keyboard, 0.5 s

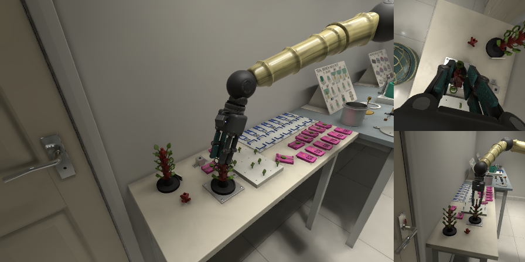R 56 358 507, -29 94 -20, -57 0 82, 30. Camera 506, -3 46 89, 100 7 0

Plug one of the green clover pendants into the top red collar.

> d10 r28 w6 q1
